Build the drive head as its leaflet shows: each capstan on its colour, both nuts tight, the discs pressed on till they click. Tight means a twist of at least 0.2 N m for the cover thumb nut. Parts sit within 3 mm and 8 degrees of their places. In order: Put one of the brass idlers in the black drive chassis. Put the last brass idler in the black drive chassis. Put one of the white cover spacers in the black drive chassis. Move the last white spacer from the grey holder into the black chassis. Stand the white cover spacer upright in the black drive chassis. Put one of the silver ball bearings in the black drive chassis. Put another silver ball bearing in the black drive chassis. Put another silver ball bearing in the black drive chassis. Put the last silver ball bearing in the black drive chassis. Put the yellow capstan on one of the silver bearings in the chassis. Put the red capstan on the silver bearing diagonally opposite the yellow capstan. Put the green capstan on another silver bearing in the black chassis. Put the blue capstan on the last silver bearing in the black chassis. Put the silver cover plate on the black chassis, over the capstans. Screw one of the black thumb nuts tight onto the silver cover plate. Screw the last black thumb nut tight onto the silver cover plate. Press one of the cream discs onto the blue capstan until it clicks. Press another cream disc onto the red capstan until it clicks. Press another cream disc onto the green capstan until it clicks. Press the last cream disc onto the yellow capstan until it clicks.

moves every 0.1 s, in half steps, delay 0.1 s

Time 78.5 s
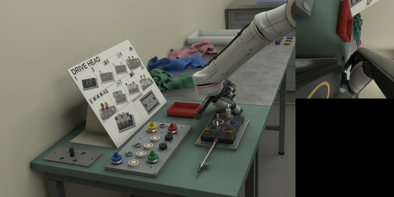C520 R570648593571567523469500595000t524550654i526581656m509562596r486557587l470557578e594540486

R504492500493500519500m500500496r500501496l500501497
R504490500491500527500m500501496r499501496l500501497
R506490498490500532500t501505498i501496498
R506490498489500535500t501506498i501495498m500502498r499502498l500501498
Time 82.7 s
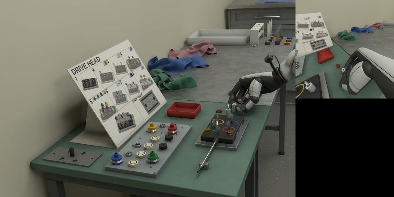C520 R568646592438576479468500595001t525550654i526581657m509564589r485561579l469560572e622538493

R499508498
R501510497
R501508497
R499498498t500506498i500495498
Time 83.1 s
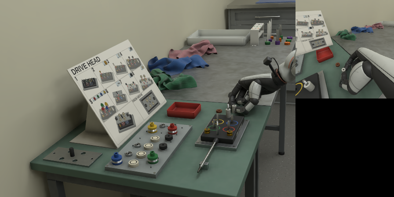C520 R568648592439577480468500595001t525550654i526581656m509564589r485561579l469560572e621538493

R499496498
hold
Ri501495498
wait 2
Rt500503499i500497499
Rt500501500i500499500l500500501
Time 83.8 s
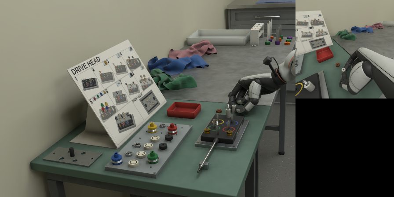C520 R568648592439577480468500595002t524550655i526582657m509564589r485561579l468560572e621538493

Rt500499500i500501500l500500501
Rt500498500i500502500l501500500
Rt500498500i500502500l501500500
Rt500497500i500503500
Rt500494500i499507500m500499505r500499502l500499502
Rt500496500i499506499m500498510r501497509l501497507
Rm500497511r500498506l501498505
Ri500501500m500500509r501496506l501498507
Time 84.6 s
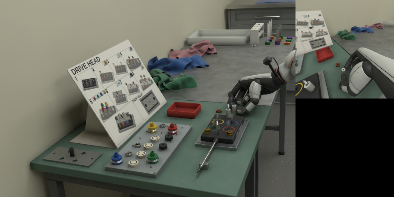C520 R568648592439577480468500595011t524544654i525589657m509562594r486559582l468558575e621538493

Rm500500506r500497505l500500504
Rl500500504
R501498497m499500502r500500503l501500503
R501494497r500501502l501500503
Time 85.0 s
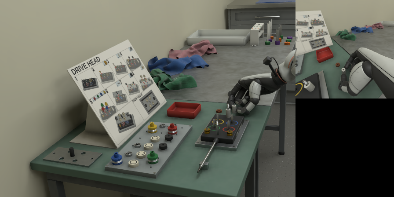C520 R568648592439577480468500595011t524543655i525590657m509561604r486555590l469557582e621538493

R499490498503498493500r500501502l501499503
R497482499508494483500m500500501r500501502
R496478498511490476500l500499500
R496478498513488473500
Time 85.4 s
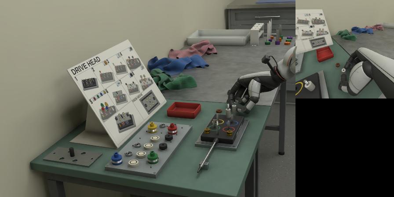C520 R568647592443579480467499594011t524543655i525590657m508561605r486556593l470556585e621537491

R494478499515488472500
R495480496513488473500
R496482498513488473500
R496486498513488473500
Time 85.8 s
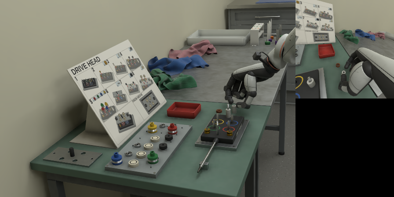C520 R568643592464592486458497591011t524543655i525590657m509561605r486557594l469555585e619534484

R496490498512488471500
R494492499513488473500
R494496499513488473500
R495498496513488473500
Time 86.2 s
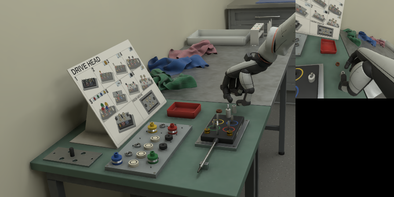C520 R568641592484598493449498586011t524544655i525590657m509561605r486557594l469555585e617533480

R496496498511490479500
R499496498507494489500
R499498498
hold
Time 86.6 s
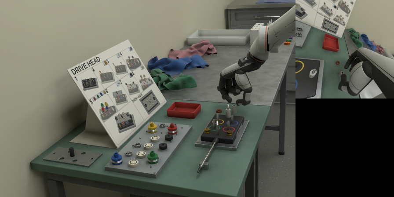C520 R568641593500600500443500582011t524544655i525590657m509561605r486557594l469555585e615533478

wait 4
R502500499
hold
hold
hold
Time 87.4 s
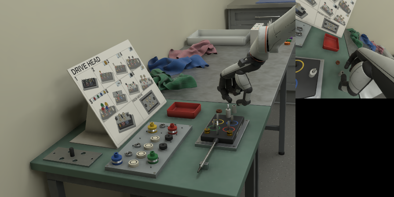C520 R569641593500600500443500582011t524544655i525590657m509561605r486557594l469555585e615533478

R500510496
R498522494499500498500
R497524495
R499518498
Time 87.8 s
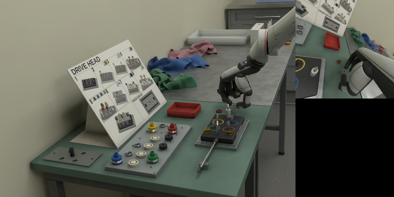C520 R568644592500600499443501582011t524544655i525590657m509561605r486557594l469555585e615533479

hold
R501502497
hold
hold
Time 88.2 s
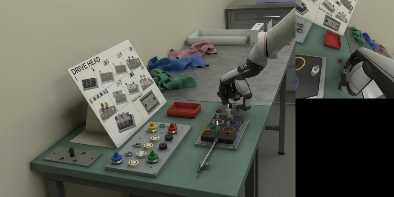C520 R568646592501600499443501582011t524543655i525590657m509561605r486557594l469555585e615533480

Rt500503500i500497500
Rt500505500i500495500
Ri500495500
Rt500503500i501494500
Rt500502500i501494499
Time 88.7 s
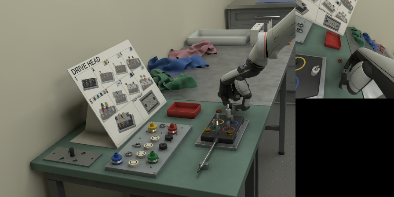C520 R568646592501600500443501582005t524548655i525587657m509561605r486557594l469555585e615533480

Rt500502500i501494499
Rt500498500i500499499
Rt500501499i500498499m500501499r500501499l501500499
Rt501504497i501496497m500500496r500500496l501501496
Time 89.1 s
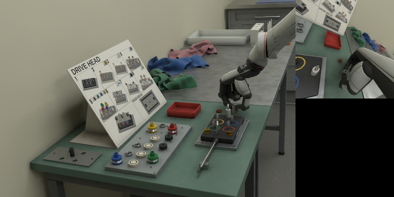C520 R568646592501600500443501582003t524548655i526582657m509561605r486557594l470555585e615533480

Rt501506497i501495497m500500495r500500496
R499496498m500500495r500500496l501501496
R500488496t501505499i501495499m500500495r500500496l501501496
R497476492m500500496r500500496
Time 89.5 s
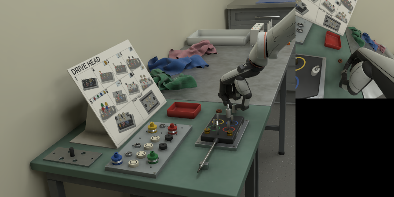C520 R568646592501600500443501582001t524549653i526581656m509562599r486557589l470556580e615533479

R492458479m500500496r499501496l500501497
R484444463500502500500t500506498i500494497m500500496r499501496l500501497
R475432442503504501500t501506498m500500496r500501496l500501497
R469430428m500500496r500501496l500501497
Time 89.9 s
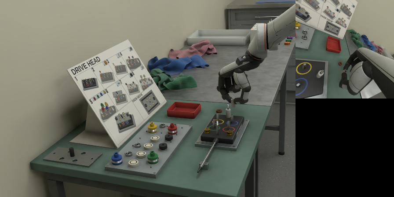C520 R566636586500600500444500583000t524550654i526581657m509562594r486558584l470558576e616531473

R466434420500502500500
R464442416498504501500m500502498r499502498l500501498
R464460416
R464480416500502500500
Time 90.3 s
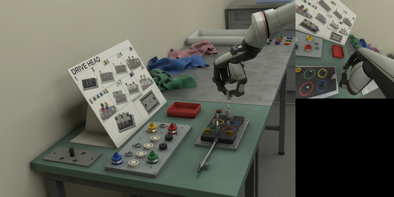C520 R558623569499600502447498585001t524550654i526581656m509563590r486559580l469559573e621529454

R461496416500502500500m500501499r500502499
R462506417498502501500
R463512419498504501500
R464512416
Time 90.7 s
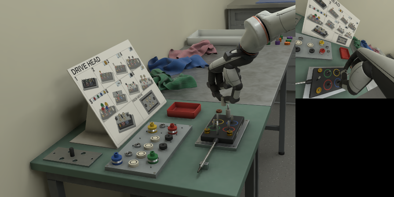C520 R551622551499600503449497586001t524550654i526581656m509564589r486561579l469559572e629530443

R466510424499502503500
R471508435499502503500
R480506456
R486504474
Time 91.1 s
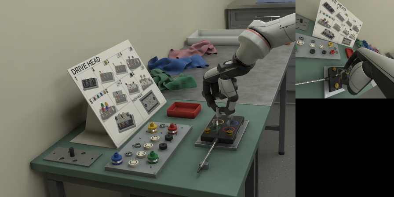C520 R544624536498600505451495587001t524550654i526581656m509564589r486561579l469559572e637532438

R493504488
hold
hold
hold
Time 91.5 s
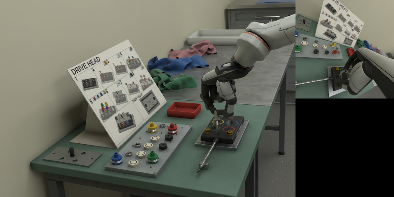C520 R543625533498600504451496587001t524550654i526581656m509564589r486561579l469559572e638532438

hold
hold
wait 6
R501502502499500498500
R501506502
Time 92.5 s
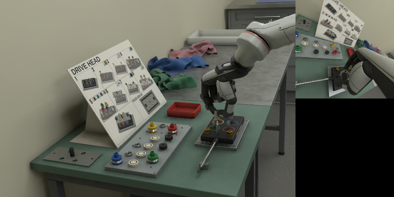C520 R543625533498600503450496587001t524550654i526581656m509564589r486561579l469559572e638532438

R500508500
R500510500
R500512500
R500512500
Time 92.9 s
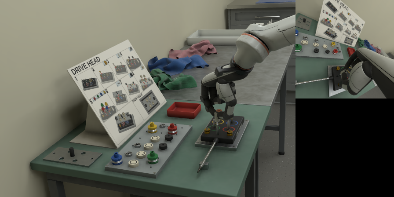C520 R543627534499600503450497587001t524550654i526581656m509564589r486561579l469559572e637532439

R500510500
R500510500
R500510500
R500510500
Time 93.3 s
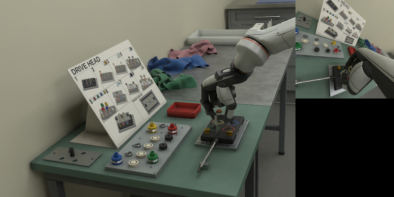C520 R543630534499600503450497587001t524550654i526581656m509564589r486561579l469559572e637531440

R500510500
R500512500
R500512500
R500512500
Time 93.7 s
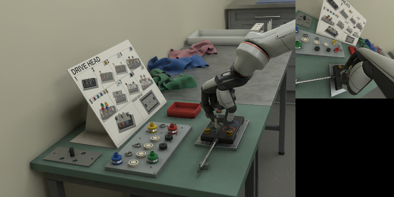C520 R543632534499600503450497587001t524550654i526581656m509564589r486561579l469559572e636531441

R502510499
R500510500
R500510500
R500510500
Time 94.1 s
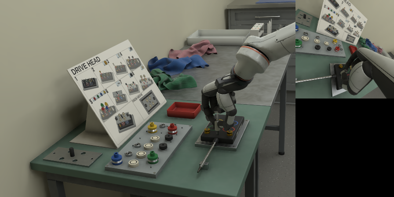C520 R543634534499600503450497587001t524550654i526581656m509564589r486561579l469559572e635531441

R500510500
R500510500
R500512500
R500512500
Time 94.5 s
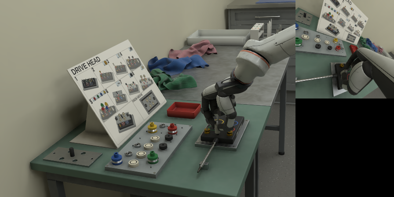C520 R543637533499600503450497587001t524550654i526581656m509564589r486561579l469559572e634531442

R500510500
R500506500
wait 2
R500500500t501503499i501497499
R500498500t500501500i500499500
Rt500499500i500501500
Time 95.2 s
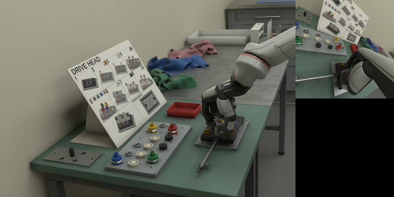C520 R543639533499600503450497587002t524550654i526581656m509564589r486561579l469559572e633531443

R500496500t500498500i500501500
R500490500t500498499i500502499
R498480501t500497500i499503500
R489468497500502500500t500492500i499509499m500499505r500499502l500499502
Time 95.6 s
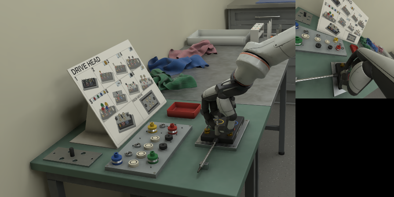C520 R543638533499600503450497587005t524547654i526583657m509564589r486561579l469559572e634531442

R475460494500506500500t500494501i499509500m500499508r500497509l500499505
R451462490499512498500i499506500m500499508r500499507l500498505
R429474488499516498500m500500508r500499504l501497508
R408492485499518498500m500499507r500497505l501498506
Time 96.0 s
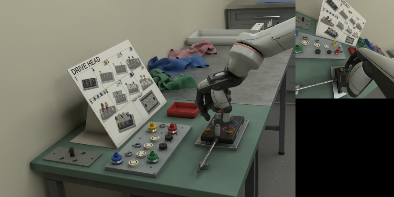C520 R537630532499600503455497589015t524541654i524592656m509563596r486559586l469558577e634530444

R396508481498520501500m500499506r500497505l501499505
R393516480498522501500m500500503r500499506
R395518479498522501500m500500502r500501502l501500502
R396518481498522501500r500501502
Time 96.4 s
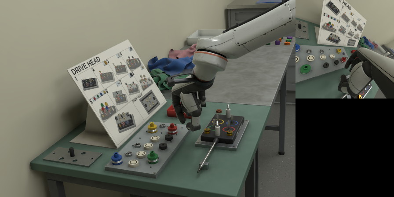C520 R516630528500600502470498595015t524541655i524593656m509562604r486556592l469556583e618529456

R396516481498522501500
R396514481499520503500m500500501
R396514481499520503500
R408510482498518501500
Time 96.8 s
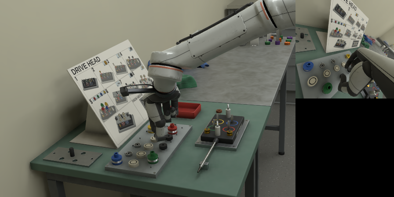C520 R495634524501600501485499599015t524541655i524593656m509562605r486557594l470556585e594534462

R421508484498516501500
R447506491499512503500
R468504494
R487500499501502502500
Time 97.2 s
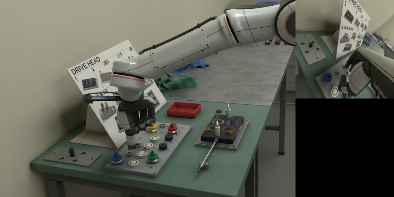C520 R475637520501600500500500600015t524541655i524593656m509562605r486557594l470556585e576542465

R497498499
hold
hold
hold
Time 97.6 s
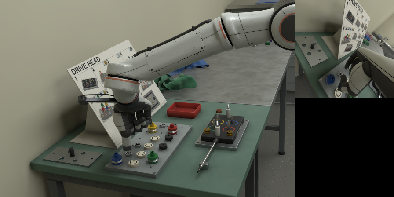C520 R473637520501600501501499600015t524541655i524593656m509562605r486557594l470556585e574543465

hold
hold
R503496501
hold
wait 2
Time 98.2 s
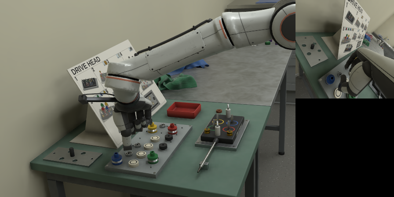C520 R473637520500600501501499600015t524541655i524593656m509562605r486557594l470556585e575543465

R503512501
R503526501498500501500
R503534501
R502530499
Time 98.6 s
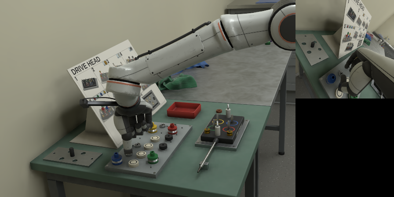C520 R473641520500600500501500600015t524541655i524593656m509562605r486557594l470556585e574544465

R502522499
R502514499
hold
hold
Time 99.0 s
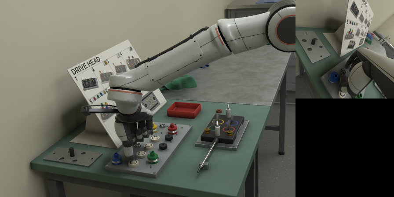C520 R473645520500600500501500600015t524541655i524593656m509562605r486557594l470556585e573544465

hold
Rt500505500i500495500
hold
Ri500495500
Rt500502500i501495500
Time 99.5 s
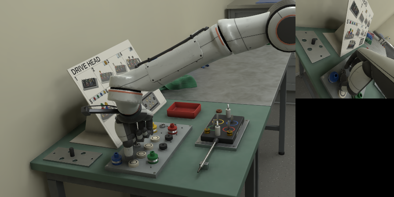C520 R473645520500600500501500600010t524544655i525589657m509562605r486557594l470556585e573544465

Rt500502500i501495500
Rt500502500i501495500
Rt500503500i500495500
Rt500504500i500495500
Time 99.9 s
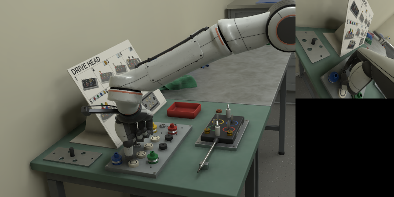C520 R473645520500600500501500600004t524547655i526584657m509562605r486557594l470556585e573544465

Rt500501499i500498499
Rt501504497i501495497m500500497r500501497l500500497
Rt501508495i501492495m500499495r500500496l501500496
Rt501509496r500500496
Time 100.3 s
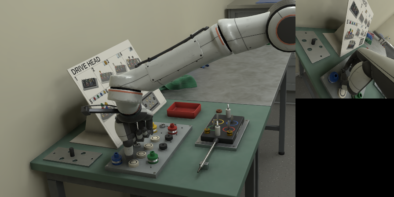C520 R473645520500600500501500600004t524547655i526582657m509562605r486557593l470556584e573544465

R501496502t501511496i502491496m500500495r500500496l501501496
R501492502m500500495r500500496
R508482502500498500500r500500496l501501497
R518470503500496500500t501510496m500500496r499501496l500501497
